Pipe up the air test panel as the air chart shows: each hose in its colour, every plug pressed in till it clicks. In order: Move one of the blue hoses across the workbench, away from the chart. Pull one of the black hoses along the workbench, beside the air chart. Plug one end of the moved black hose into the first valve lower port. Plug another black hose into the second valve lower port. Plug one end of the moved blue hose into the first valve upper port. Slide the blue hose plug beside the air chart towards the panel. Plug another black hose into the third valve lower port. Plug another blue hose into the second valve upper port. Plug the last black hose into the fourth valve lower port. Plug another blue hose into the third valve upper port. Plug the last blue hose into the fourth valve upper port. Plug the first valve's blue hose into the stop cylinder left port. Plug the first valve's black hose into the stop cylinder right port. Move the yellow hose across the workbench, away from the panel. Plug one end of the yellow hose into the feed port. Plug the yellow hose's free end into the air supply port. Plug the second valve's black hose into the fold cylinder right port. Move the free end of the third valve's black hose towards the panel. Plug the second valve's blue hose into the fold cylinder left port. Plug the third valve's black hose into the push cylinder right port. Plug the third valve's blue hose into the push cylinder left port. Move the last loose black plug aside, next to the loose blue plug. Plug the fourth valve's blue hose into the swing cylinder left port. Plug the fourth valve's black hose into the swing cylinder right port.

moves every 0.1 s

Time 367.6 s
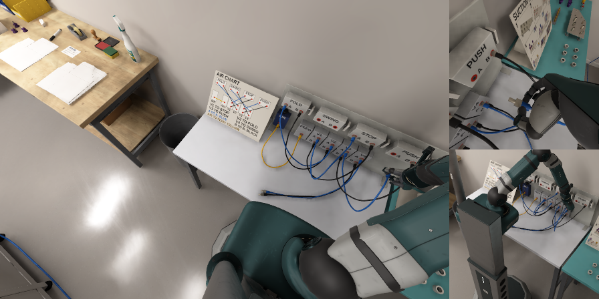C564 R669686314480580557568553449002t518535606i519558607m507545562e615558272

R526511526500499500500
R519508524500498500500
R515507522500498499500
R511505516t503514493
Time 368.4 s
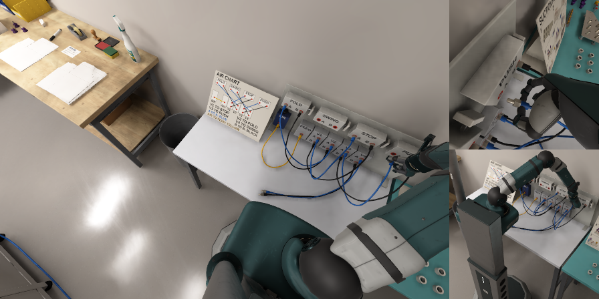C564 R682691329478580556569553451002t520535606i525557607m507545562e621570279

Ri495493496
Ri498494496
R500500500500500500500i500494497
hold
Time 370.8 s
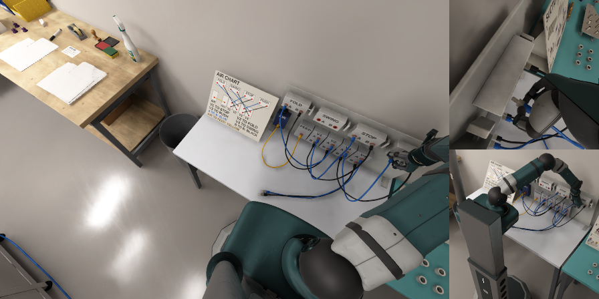C564 R684692333474580554563557447002t520535606i519558608m507545562e622576281

R498499495500497498500t500505498i501493496
R498499495500493496500
R499500497500490495500
R500500498500489495500
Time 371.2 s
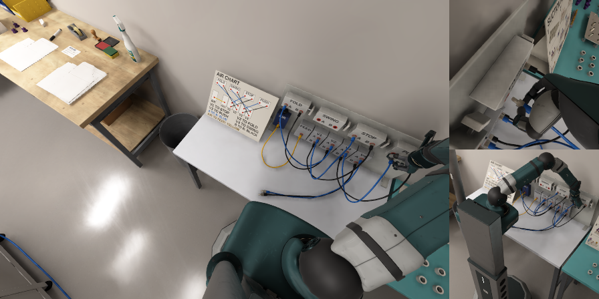C564 R684692331473581552570554453002t519534606i518558607m507545562e622574280

R500499499500491495500
R500499499500495497500
hold
R500500500
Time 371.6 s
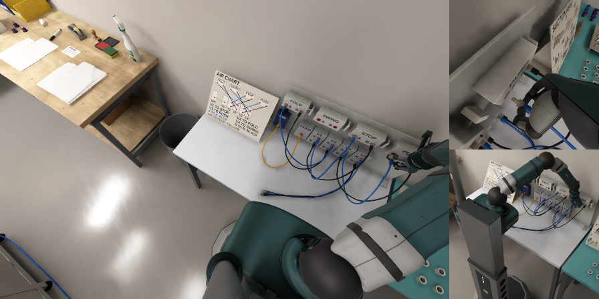C564 R684692331472582550576550459002t519534606i518558607m507545562e621573280

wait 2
R501500501
R502500503
R503500504
R503500504
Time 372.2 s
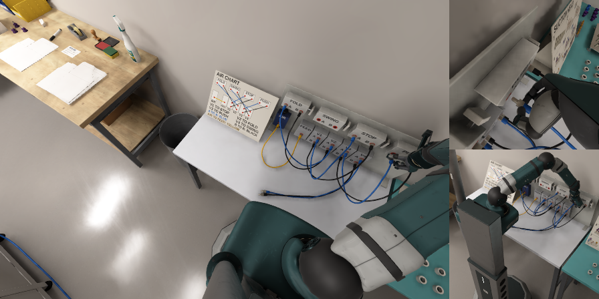C564 R684692332472582550576550459002t519534606i518558607m507545562e622573280

R502500504
R502500504500500500500
R503500504
R503500504
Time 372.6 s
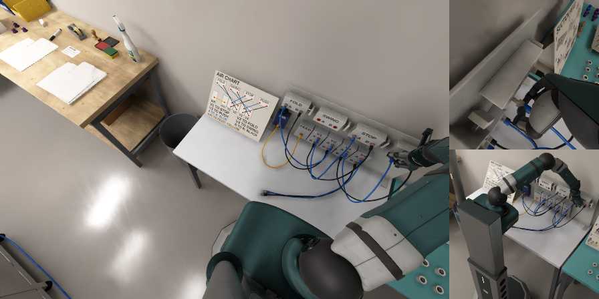C564 R685692334472582550576551459002t519534606i518558607m507545562e622575281

R503499505
R503500505500499500500
R500500500500500500500t501508496i502492495
Rt501509496i502491494
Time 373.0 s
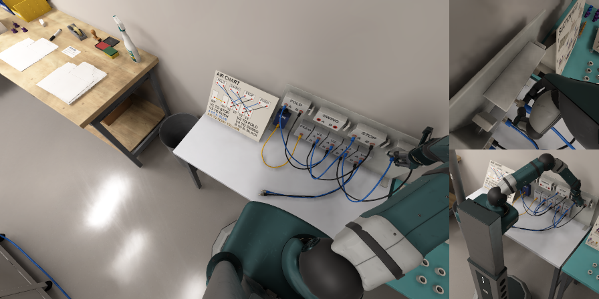C564 R686692335472582550576551460002t519534606i519558607m507545562e622575281

hold
R500500499
hold
hold
R500499500t500508497i501492496
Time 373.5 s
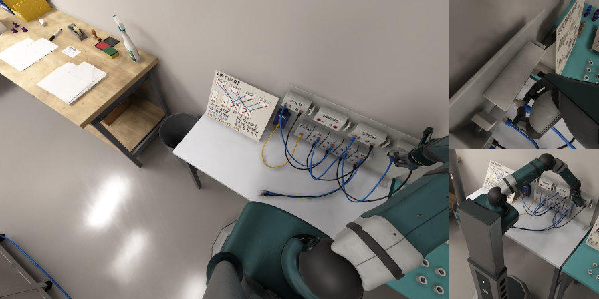C564 R686692334472582550576551459002t519534606i519558607m507545562e622575281

R501499502t500506498i501494497
R501498503500499500500
R502498504
R502498504t501508497i502492495
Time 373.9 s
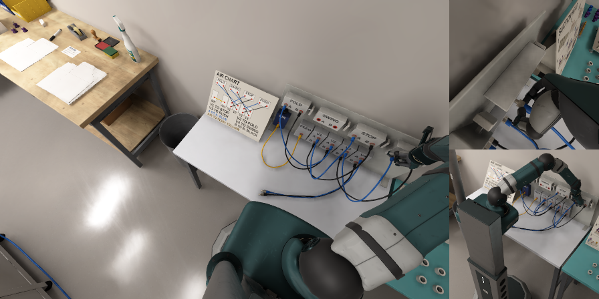C564 R686691335472582550576551460002t518534606i518558607m507545562e622576282

R503499504t501509496i502491494
R503499505t501511495i502489493
R503499506t502512495i502488493
Rt502513494i503487492
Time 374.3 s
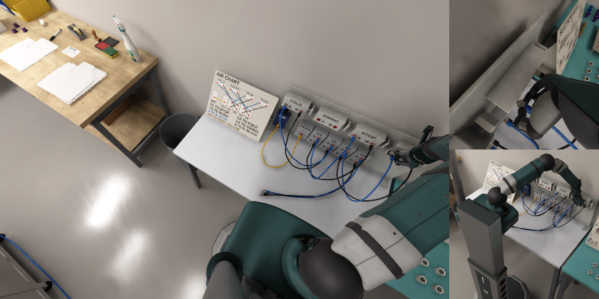C564 R687691336472582550576551460002t518535606i518558607m507545562e622576282

Rt502514493i503486491
hold
hold
R503499504
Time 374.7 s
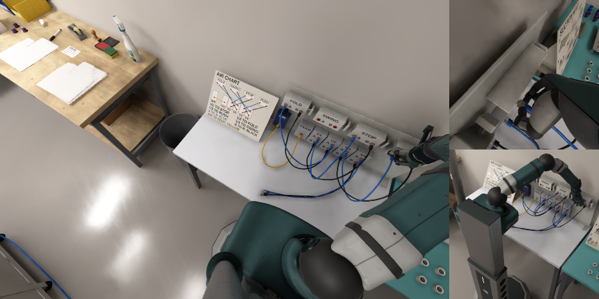C564 R687691336472582550576551460002t518535606i519558607m507545562e622576282

R504498505
R504498506
R504498506
hold
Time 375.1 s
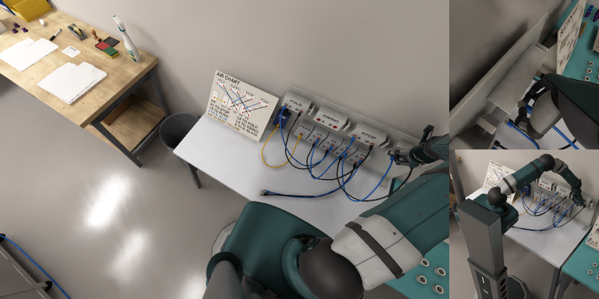C564 R687691337471582550576551459002t517535606i519558607m507545562e623577283

hold
R504497506t504513494
hold
R504497506
R504497506500499499500
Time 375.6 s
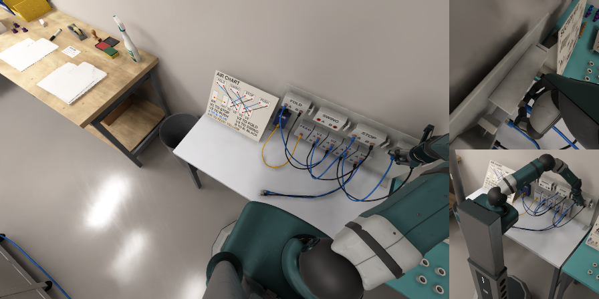C564 R687691337471582550576551459002t517535606i519558607m507545562e622577283

hold
hold
R501498502
R500499499
R499500498
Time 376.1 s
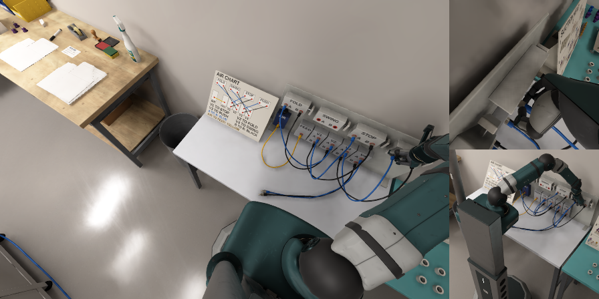C564 R687691337472582550576551460002t518535606i519558607m507545562e622576282

hold
hold
hold
Rt501509497i502489493
Rt501504499i501492495
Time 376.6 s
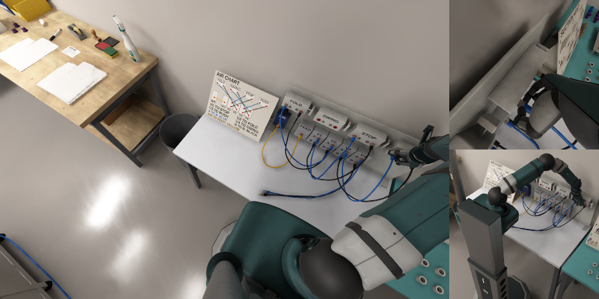C564 R687691336472582550576551460002t519535606i519558607m507545562e622576282

Rt501505499
R500499499
Ri502493496
R501499499
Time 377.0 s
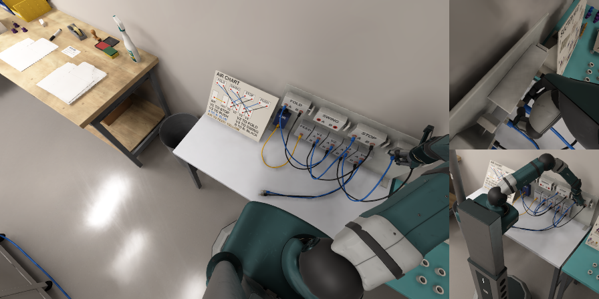C564 R687691336472582550577551460003t519534607i519558607m507545562e622576282

hold
hold
R501499501t501507497i501492495
R502499503t501508496i501491494
R503499503t501507497i501492495
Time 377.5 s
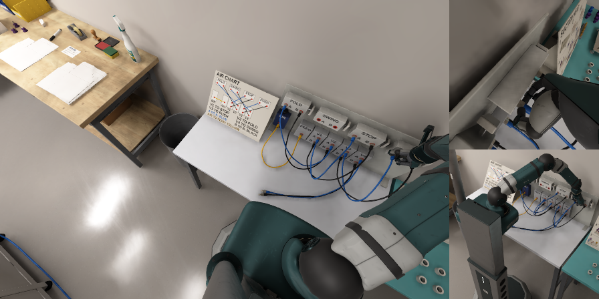C564 R687691336472582550576551460003t519534607i519558607m507545562e622576282

R503499504t501508496i501491494
R503499504t502510496i501489493
R503499504t503511495i502488492
Rt503513494i503487492
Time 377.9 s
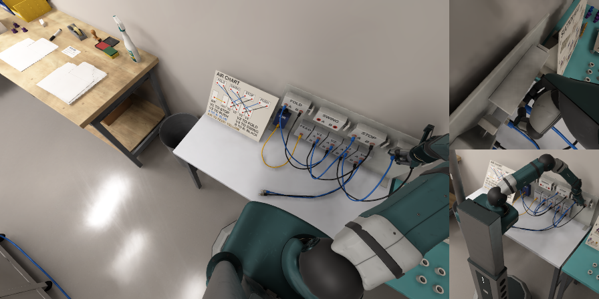C564 R688691337472582550576551460002t518534607i518558607m507545562e623577283

Rt503514493i503486491
hold
hold
R501499501
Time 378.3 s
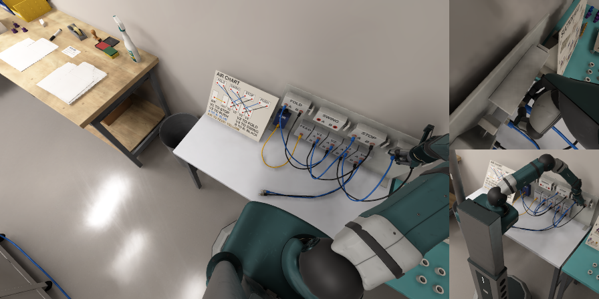C564 R688691337472582550576551460002t518535606i519558607m507545562e623577283

R500499498
R499499497
R498499496t502510495i502489493
Rt500504499i500496498
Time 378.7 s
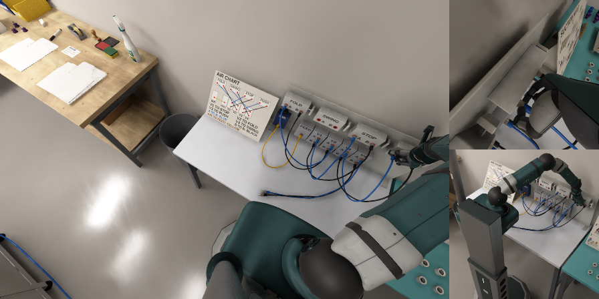C564 R687691336472582550577550460002t519535607i520558607m507545562e622576281

R499499497500501500500t499499500i500501500
Rt498497500i499503500
Rt499495499i500505499
Rt499493500i499507499m500499505
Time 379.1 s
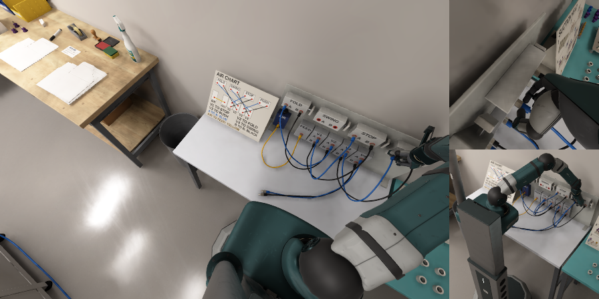C564 R687691335472582550576551460009t518530606i519562607m507545563e622576282

Ri499506500m500499506
Rt499498500i499503501m500500506
Rm499500506
R498498497m499500505
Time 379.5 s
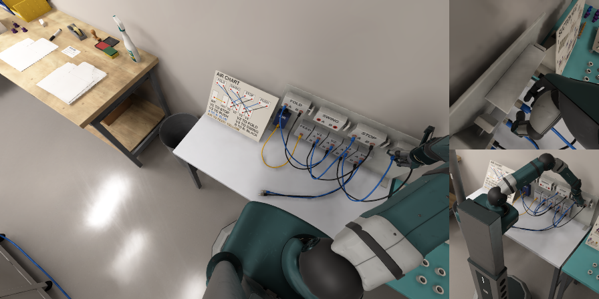C564 R687691335472582550576551460014t517527607i518567608m506544570e622576281

R497496493m500499504
R494490488500501500500
R491484483500502500500
R487478480
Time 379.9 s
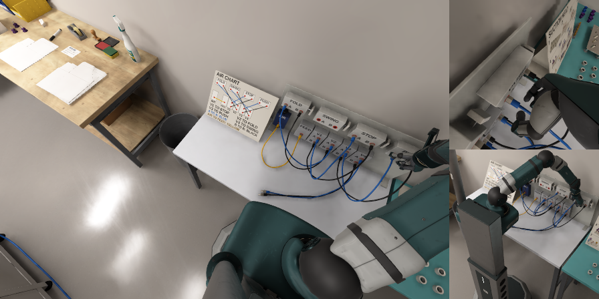C564 R684686329474582551576550458013t517527606i518567608m506543574e620570279

R482476479499499499500
R473482481499494498500
R464492485499489496500
R453503488498484495500
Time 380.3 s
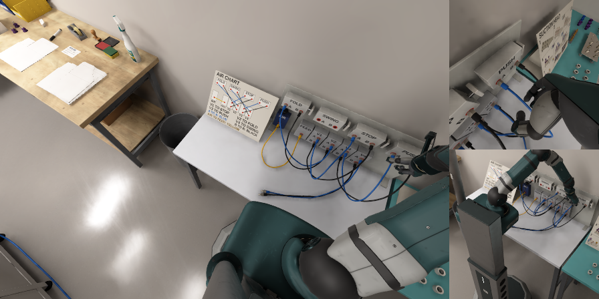C564 R674680323473583548581547464013t517527606i518567608m506543574e613557274

R445511490498480493500
R442517491498478492500
R443520492498478492500
R445523492498479493500
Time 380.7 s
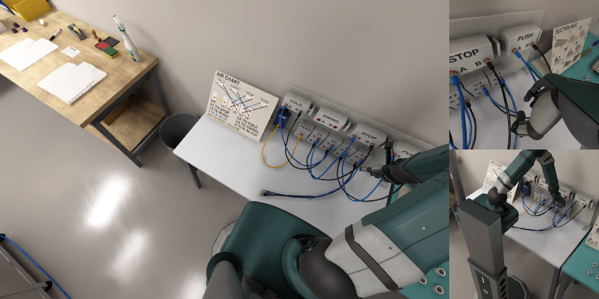C564 R648687317470589535593535493013t517527606i518567608m506543574e607552275

R448526493498480493500
R449529493498480493500
R448532493498479493500
R449532494498479492500
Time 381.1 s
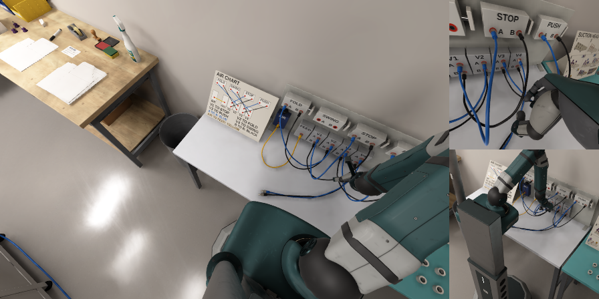C564 R626700313471593523595525521013t517527606i518567608m506543574e606556282

R450531494499479492500
R449532494499478492500
R448532494499476492500
R445533493499474491500
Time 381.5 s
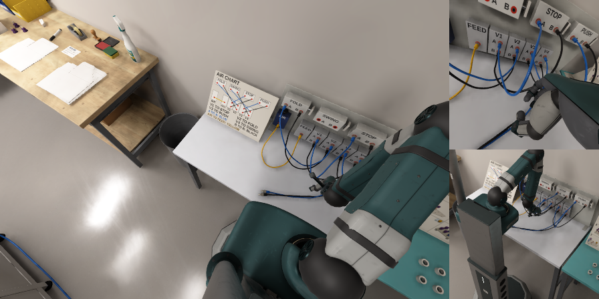C564 R606714309477597512585514551013t517527606i518567608m506543574e606571296

R445532493500473491500
R447530493500473491500
R449527494500474492500
R451526494501476493500
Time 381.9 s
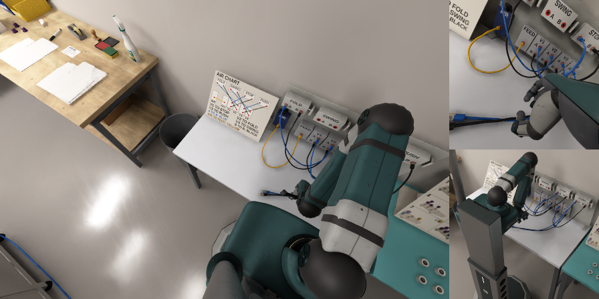C564 R585726306487599504560505580013t517527606i518567608m506543574e597591312

R453525494501477495500
R456523494501479496500
R462520495501482497500
R472515496501486498500
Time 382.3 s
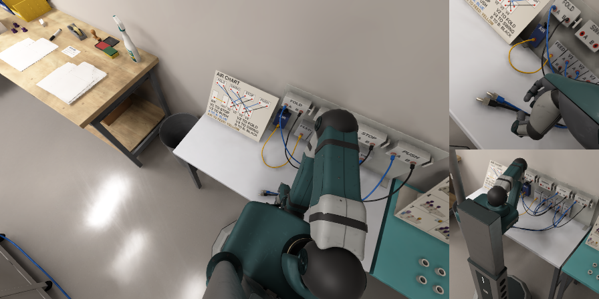C564 R569735303492600502535500594013t517527606i518567608m506543574e580608321

R481509497501491499500
R490504499500495500500
hold
R499500501
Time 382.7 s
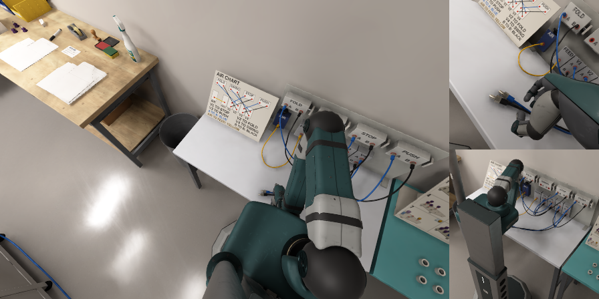C564 R565737303493600502529500596013t517527606i518567608m506543574e574612322

hold
hold
hold
R495502502500496499500t500502499i500498499
R489505504500492498500t500504499i500496499m500500499
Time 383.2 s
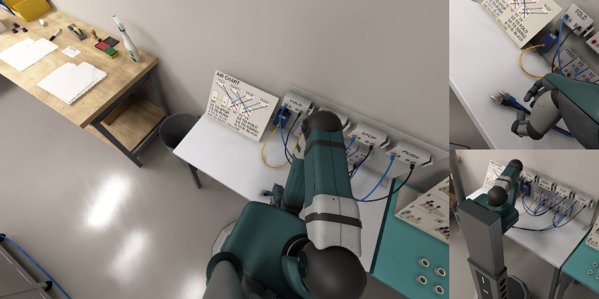C564 R563738303494600502525500597012t517528606i518566607m506543574e572612323

R481509506500487497500t500501500i500499500m500501500
R476511508500484496500t501503499i501497499m500500499
R475512509500483496500t500499500i500499500m500500501
R477513508499484496500t500502499i500497499m500500499
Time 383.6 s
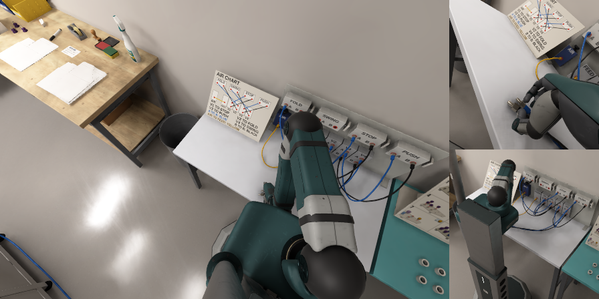C564 R555742306499600501503499600009t517530605i518563607m507543573e560614324

R483514506500489497500t500499501i499501501m500500501
R490515504500494499500
R495514501
R498510500500499500500i500501500
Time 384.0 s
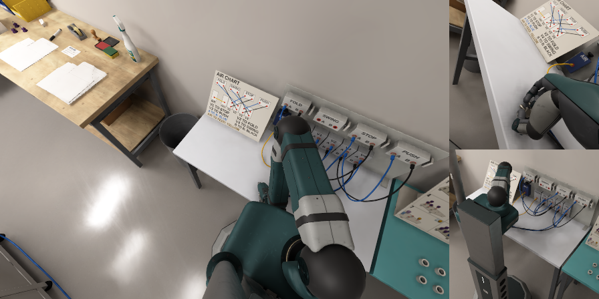C564 R551748308501600500495500600009t518529606i518564608m507543574e554619323

R500505500
hold
Rt500505500i500496501
hold
Ri500496501
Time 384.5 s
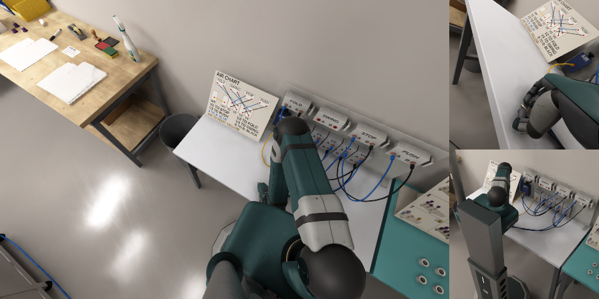C564 R551749308501600501494499600005t518533606i518562607m507543574e554619323

R500501499i500496500
Rt500501500i500496500
Rt500502500i500496500
R501500499t500502500i500496501
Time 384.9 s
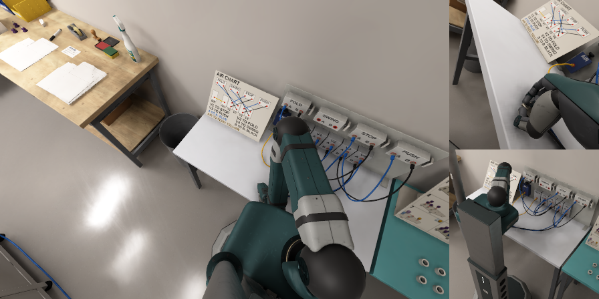C564 R551749308501600501494499600000t518535606i518557607m507543574e554619323

Rt500503500i500496501
Rt500501499i500499499
Rt501506496i501494496m500500498
Rt502512493i503490493m500500497
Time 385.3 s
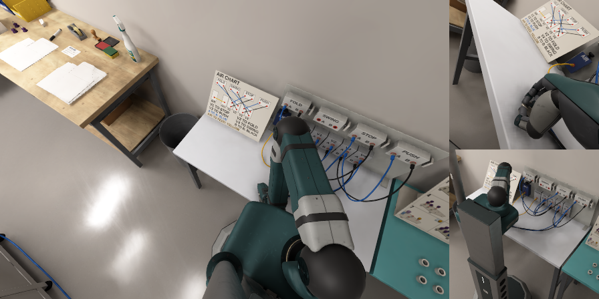C564 R551749308501600500494500600000t518536606i519556607m507543574e554619323

Rt502512493i503489493m500500497
Rt501513493i500488493m500500497
R500499500t502512494m500500497
R500496501m500500497
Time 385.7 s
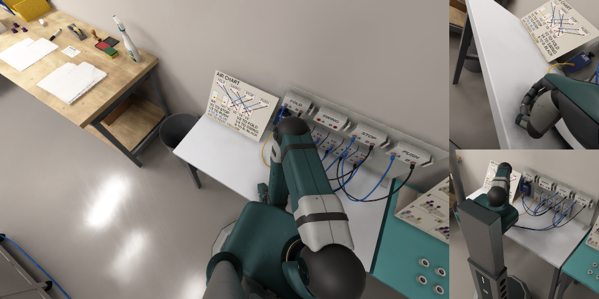C564 R551749308501600500494500600000t517538605i520555607m507543569e554619323

R500492501m500500497
R500488502m500500497
R501486506500501501500
R501487511500502501500m500500497
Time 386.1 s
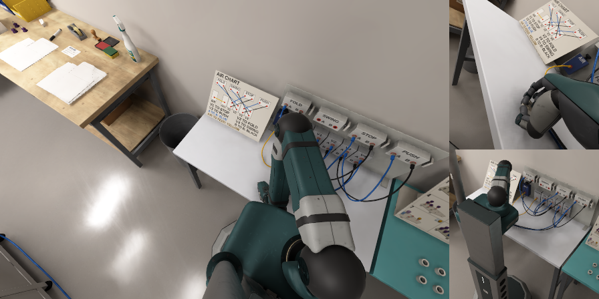C564 R551744309501600500495500600000t517538605i520555607m507543566e554614324

R501492517500503502500
R502496523500504502500
R503499527500504502500m500501499
R502500527500504502500
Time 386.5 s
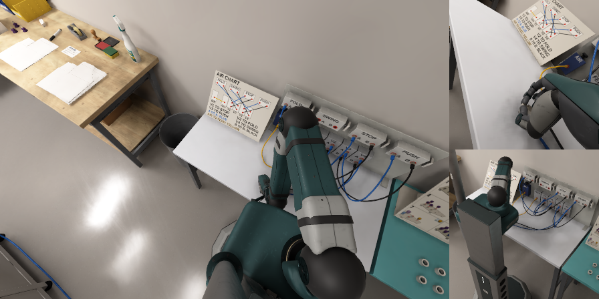C564 R551742316499600500499500600000t517538605i520555607m507544564e555608324

R502503525500504502500
R502506522500504502500
R502510518500503502500
R502512513500502501500
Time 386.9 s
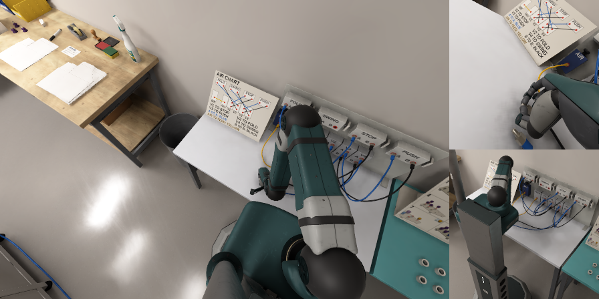C564 R552745327495600500506500600000t517538605i520555607m507544563e556608324

R501511508
R501507506500501501500
R500503503
hold
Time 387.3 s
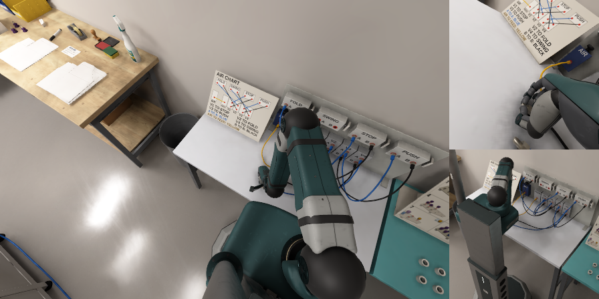C564 R552748330494600500507500600000t517538605i520555607m507544563e557610324

hold
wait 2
Rt503510495i501489494
Rt501504498i500495498
Rt500499500i500501500
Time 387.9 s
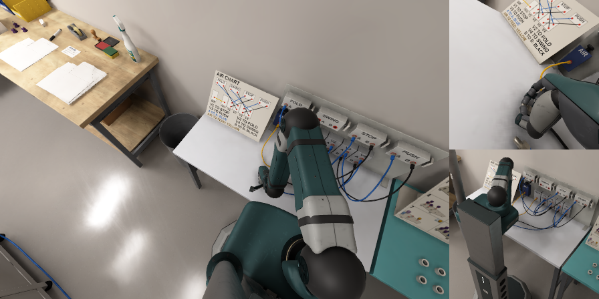C564 R552748330494600500507500600000t518538605i519555607m507544563e557610324

Rt500497500i501503499
Rt500496501i501504499
Rt499491500i499510500m500499504
Rt500492501i498510501m500500506
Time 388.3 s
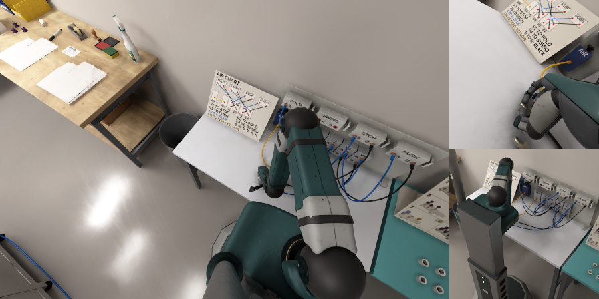C564 R552748330494600500507500600005t517532606i520560607m507544564e557610324

Rt500495500i498506501m500500506
Rm500500506
R501496500i499500500m500500505
R501490500
